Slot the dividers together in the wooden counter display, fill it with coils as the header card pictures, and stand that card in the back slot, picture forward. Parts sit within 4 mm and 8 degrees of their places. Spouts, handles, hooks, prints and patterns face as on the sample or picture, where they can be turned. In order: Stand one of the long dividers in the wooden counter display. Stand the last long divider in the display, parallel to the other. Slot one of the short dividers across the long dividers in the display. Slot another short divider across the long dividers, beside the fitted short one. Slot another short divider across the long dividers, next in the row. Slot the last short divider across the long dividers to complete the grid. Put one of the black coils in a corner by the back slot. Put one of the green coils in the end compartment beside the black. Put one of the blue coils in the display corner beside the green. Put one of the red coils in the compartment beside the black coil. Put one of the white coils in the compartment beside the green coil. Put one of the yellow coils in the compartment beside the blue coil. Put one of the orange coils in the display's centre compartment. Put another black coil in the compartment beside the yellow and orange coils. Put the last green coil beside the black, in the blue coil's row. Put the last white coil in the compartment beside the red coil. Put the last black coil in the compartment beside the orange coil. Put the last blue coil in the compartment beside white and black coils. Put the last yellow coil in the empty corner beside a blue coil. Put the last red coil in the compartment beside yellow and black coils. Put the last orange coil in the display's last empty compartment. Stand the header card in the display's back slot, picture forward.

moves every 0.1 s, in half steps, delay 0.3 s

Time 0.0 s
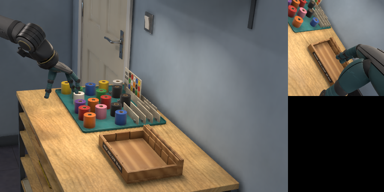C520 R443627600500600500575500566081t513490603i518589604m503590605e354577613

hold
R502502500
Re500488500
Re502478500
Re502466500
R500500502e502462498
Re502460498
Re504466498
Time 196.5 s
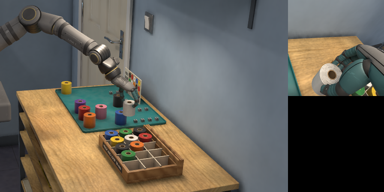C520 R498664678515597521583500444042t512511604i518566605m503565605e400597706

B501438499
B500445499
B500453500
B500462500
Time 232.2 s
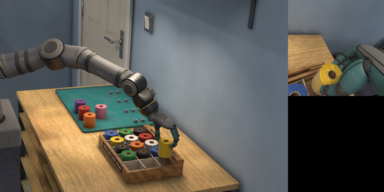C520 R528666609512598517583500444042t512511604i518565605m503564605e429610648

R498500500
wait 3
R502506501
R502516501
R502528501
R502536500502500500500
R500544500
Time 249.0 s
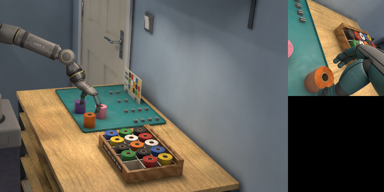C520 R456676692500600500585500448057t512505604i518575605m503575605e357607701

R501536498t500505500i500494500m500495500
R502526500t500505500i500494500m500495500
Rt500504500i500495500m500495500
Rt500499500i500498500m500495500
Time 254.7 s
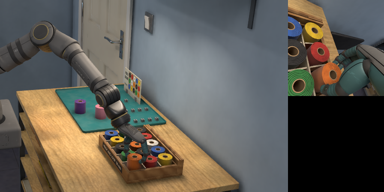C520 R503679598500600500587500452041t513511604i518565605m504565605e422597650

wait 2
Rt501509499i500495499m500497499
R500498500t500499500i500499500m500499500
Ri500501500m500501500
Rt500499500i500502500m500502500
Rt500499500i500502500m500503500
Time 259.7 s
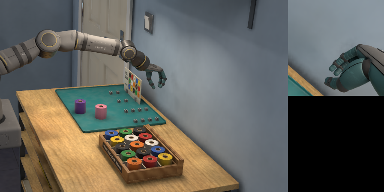C520 R521659723519598508590479538013t513526604i518552605m504552605e416610680

B500518500
B500532501
B500545501
B500555501
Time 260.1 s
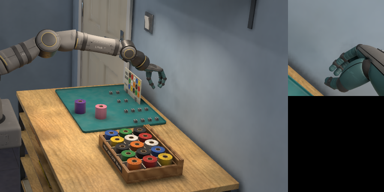C520 R521659724519598508590479538013t513526604i518552605m504552605e415610683

B499561501
B499565502
B500567502
B500565501
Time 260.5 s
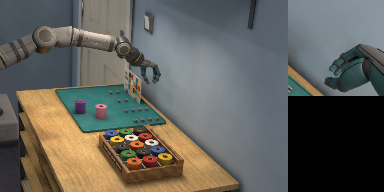C520 R514659740519598508590479539013t513526604i518552605m504552605e409610696

B500560501
B499552501
B500542501
B500529501
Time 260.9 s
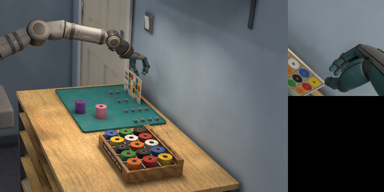C520 R503659765519598508590479539013t513526604i518552605m504552605e398610721

B500515500
hold
hold
hold
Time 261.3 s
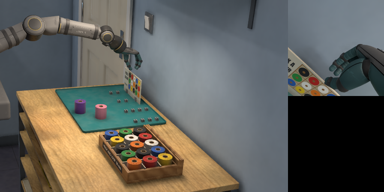C520 R495659783519598508590479539013t513526604i518552605m504552605e391610738

hold
hold
hold
R500502498
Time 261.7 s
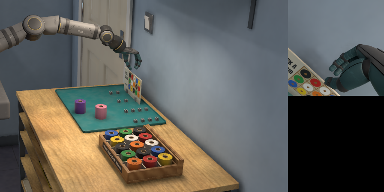C520 R495659783519598508590479539013t513526604i518552605m504552605e391610739

R501514496
R503526495
R502534493
R503536495500502500500t500503500i500497500m500498500
R501534498t500505500i500495500m500495500
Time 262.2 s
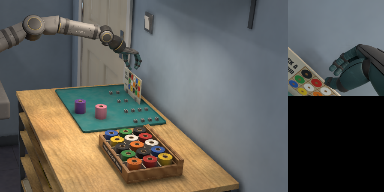C520 R495659783519598508590479539013t513526604i518552605m504552605e390610739

R500532498i500494500
Rt500504500i500494500m500495500
R500510498t500504500i500494500m500495500
Rt500504500m500495500
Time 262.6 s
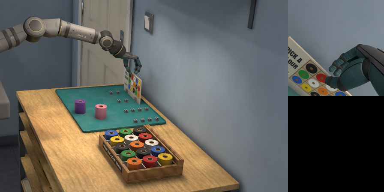C520 R495665782519598508590479539009t513528604i518550606m504550605e391612739

Rt500501500i500497499m500500499
Rt500504498i500496498m500500499
Ri500497498
Ri500499499
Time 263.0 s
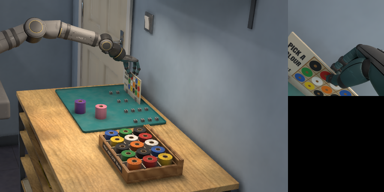C520 R495668782519598508590479538000t513532605i518544606m504545606e391613739

Rt501505499
R500488500
R500466498
R501438496
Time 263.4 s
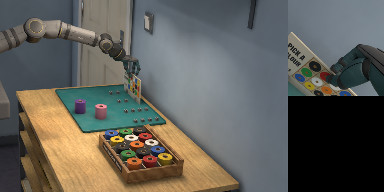C520 R495668782519598508590479538001t512531604i518542605m504545605e391613739

R502416489
R502416467
R505432429500500502500
R507456393499500504500
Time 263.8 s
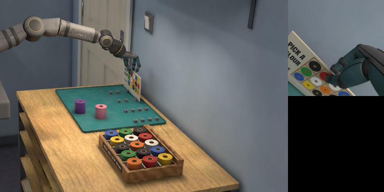C520 R495660782519598508590479538001t513530605i518542605m504545605e391610739

R510476370
R510488364497498505500
R510494362e507462443
R510496362497500505500
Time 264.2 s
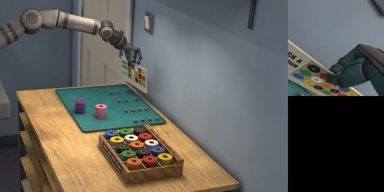C520 R496651767518598508590481538001t512530605i518542605m504546605e390601732

R510496362
R510494362499500504500
R512494361499500504500
R509496360497500505500
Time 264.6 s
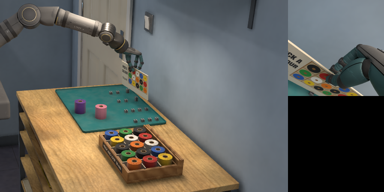C520 R498650747516598507590483539001t512530605i518542605m504546605e391596725

R510496362497500505500
R510494362
R510494364499500504500
R509496374499500504500
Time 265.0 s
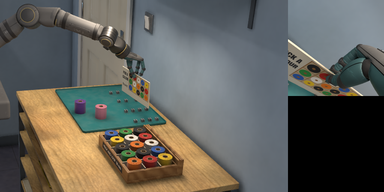C520 R500650724514599506591485539001t512530605i518542605m504546605e393594714

R508496395
R505498429499500502500
R503498462
hold
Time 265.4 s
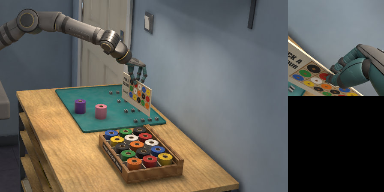C520 R501649701511599505591488539001t512530605i518542605m504546605e397596704

hold
hold
hold
hold
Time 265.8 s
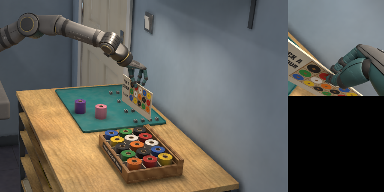C520 R502649694510599504591489540001t512530605i518542605m504546605e399599699

R500498502
hold
hold
hold
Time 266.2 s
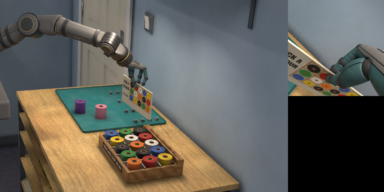C520 R502649694510599504591489539001t512530605i518542605m504546605e399599699

R500500500 B500499500
B500493500
B500482500
B500468500
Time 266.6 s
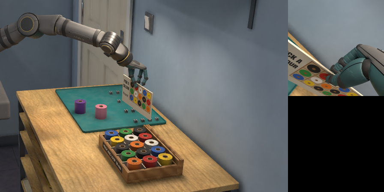C520 R502649695510599504591489539001t512530605i518542605m504546605e399599699

B500455500
B500445501
Rt502506498i500501500m500498499 B500438501
B500434501
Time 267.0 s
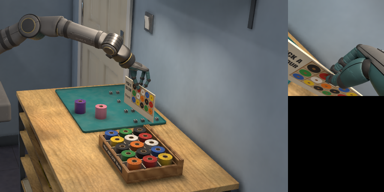C520 R505649687511599504591489539001t512530605i518542605m504546605e401599693

B500433500
B500436500
B500441500
B500450501
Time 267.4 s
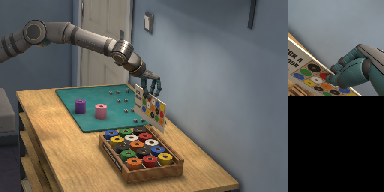C520 R517649660510599504591489540000t513531605i518542605m504545605e414599665

B500460500
B500473500
B500487500
hold
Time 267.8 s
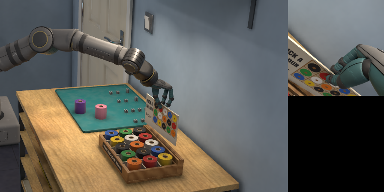C520 R526649640510599505591489540000t513531605i518542605m504545605e422599645

hold
hold
hold
hold
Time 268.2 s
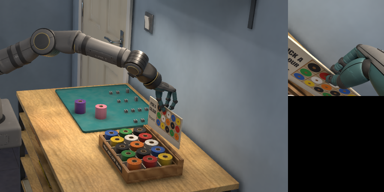C520 R527649638510599504591489540000t513531605i518542605m504545605e424599642

hold
R500502502498504500500
R499504502496508499500
R499506502494512499500
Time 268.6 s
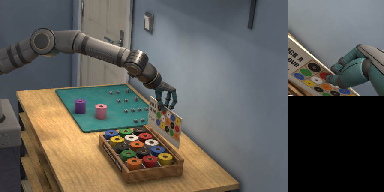C520 R527649638510599504591489540000t513531605i518542605m504545605e424599642

R499506502494512499500
R499506502492512500500
R499508504494512499500
R499506504492512500500
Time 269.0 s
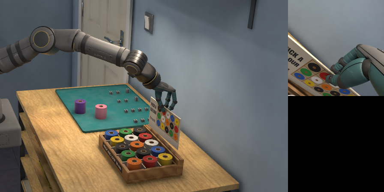C520 R527650638511599502593489536000t513531605i518542605m504545605e423598644

R499506504494512499500
hold
hold
hold
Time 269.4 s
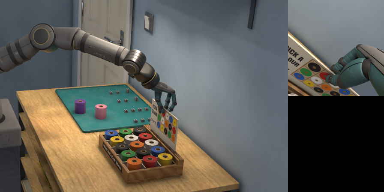C520 R526651639511599496595491529000t513531605i518542605m504545605e422596648

hold
hold
R502502500500498500500
R504506499500496500500t500505498i500500499
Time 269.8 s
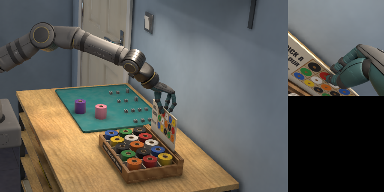C520 R526651639511599495596491527000t513531605i518542606m504545605e421596649

R504510499
R502510500
R500508502500498500500
R499506502
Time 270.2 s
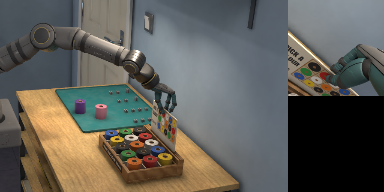C520 R527652639511599495595491528000t513531604i518542605m504545605e422597648

R499508502
R499510502
R499510502
hold
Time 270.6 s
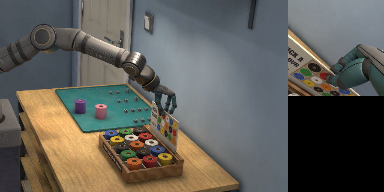C520 R527654639511599495595491530000t512531604i518542605m504545604e422597648

R500502500
hold
hold
R499512496502500500500
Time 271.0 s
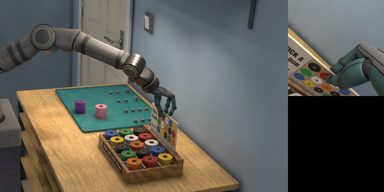C520 R527655639511599495595491530000t512531604i518542605m504545604e422597648

R501524494506500501500t501504499i500501500
R501526494m500500499
Rt501503500m500501500
hold
Rm500501501
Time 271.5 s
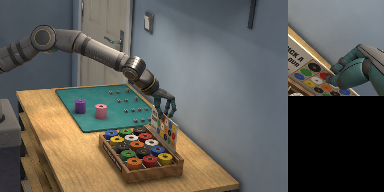C520 R527658639511599498595490529000t513530604i518542605m504545604e423598647

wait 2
Rt500501499
Rt500499500i500501500
Rm500501500
Rt500499500i500503501m500502500
Rt500498500i500504501m500503500
Rt500498500i500505501m500503500
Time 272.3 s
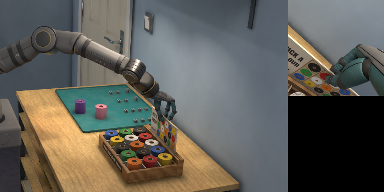C520 R527659639511599498595490529002t512529605i518542605m504546605e423599647

Rt500495500i500514501m500507500
Rt501497499i500512500m500505500
Rm500503500
Rt501500500i500503499
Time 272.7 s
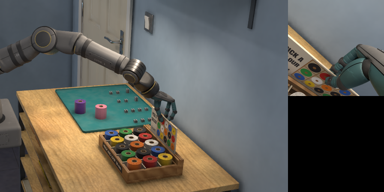C520 R527659639511599498595490529006t512527605i517542606m504549605e423599647

hold
Rt500501500
hold
Ri500499500
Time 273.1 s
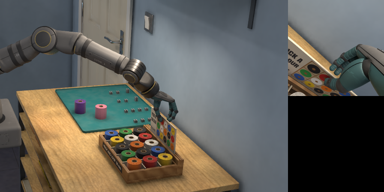C520 R527659639511599498595490529017t513524604i517554606m503554605e423599647

hold
hold
R500476500
R498450499t500497500i500503500m500503500
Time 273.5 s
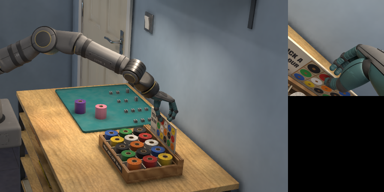C520 R527659639511599498595490529016t513525604i517553605m503554605e423599647

R486422491t500491500i500509500m500509500
R467414481t500486500i500514500m500514500
R438432465t500483500i500517500m500516500
R412462451t500486500i500514500m500514500
R395488441t500491500
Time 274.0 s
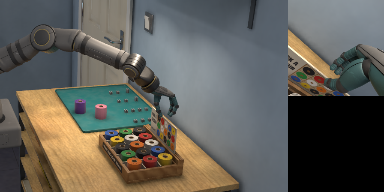C520 R526652638511599498595490529022t513522604i517557605m503557605e422597647

R389498438m500504500
R386500437
R387500439e424450483
R388502436
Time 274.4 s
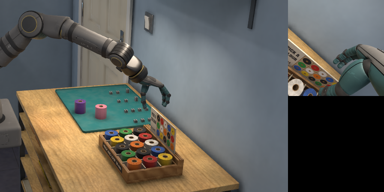C520 R512644630511599498595490529058t513504605i517575606m503575605e408581644

R395504441
R417516452
R443526468
R472526484
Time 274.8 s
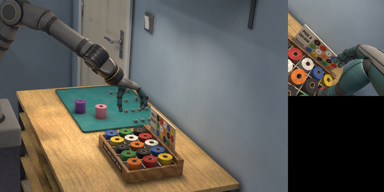C520 R493644619512599498595490529060t513503605i517575606m503576605e395573641

hold
hold
hold
hold
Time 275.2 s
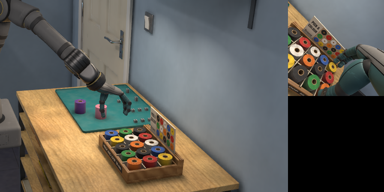C520 R483647614511599498595490529060t513503605i517575606m503576605e392572639

R526500512t500503500i500499500m500497500
R552500529t500509500i500493500m500492500
R586500550t500512500i500489500m500488500
R607500563t500511500i500489500m500488500
R621500568t500510500i500489500m500488500
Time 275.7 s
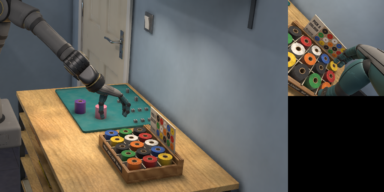C520 R484648614511599498595490529059t513504605i517575606m503575605e392572640

R626500571t500510500i500487500m500488500
R626498571t500510500i500494500m500495500
R621502570t500504500i500494500m500496500
R598514557t500502500i500498500m500499500
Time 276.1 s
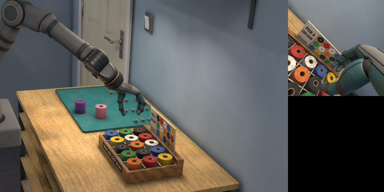C520 R500648623510599498595491529032t513516605i517562606m503561605e403578642

R569526541t500500499i500497499m500498499
R538524522t500502500m500499500
hold
hold
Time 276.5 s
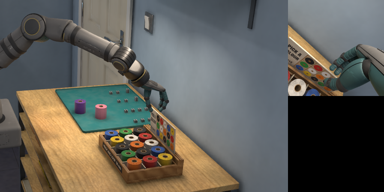C520 R521649636510599498595491529017t513524605i517553606m503554605e419592646

hold
hold
R502510500
R502522501
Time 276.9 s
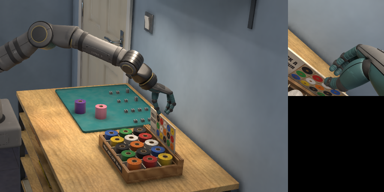C520 R524651638511599498595490529014t513526605i517552605m503553605e420594646

R505534503
R505534503
R507526503
R509514502
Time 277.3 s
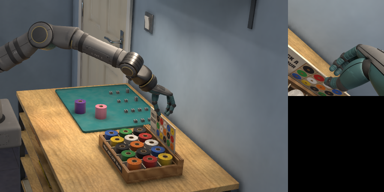C520 R525654638511599498595490529014t513526605i517552605m503553605e421595646

R509506504
R509500504
R507498504
R507498503
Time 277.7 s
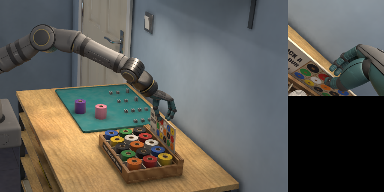C520 R526658638511599498595490529014t513526605i517552605m503553605e422597646

R505500503
R504500501
hold
hold
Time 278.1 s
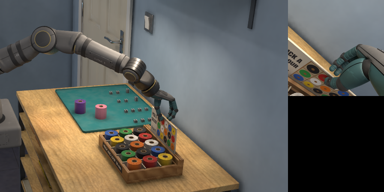C520 R527658639511599498595490529014t513526605i517552605m503553605e423598646

hold
R496494499
R493484497
R493460497e492486508
R493438496t500497500i500503501m500503500
